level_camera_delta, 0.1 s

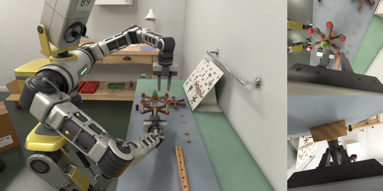R 58 542 831, 3 14 99, -100 0 3, 29. L 97 366 822, -1 100 1, 100 1 -3, 33. Base. Camera 1386, 0 44 90, 100 0 0

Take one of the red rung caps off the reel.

R500500500500500500471 L515509478499500499500 B500500500
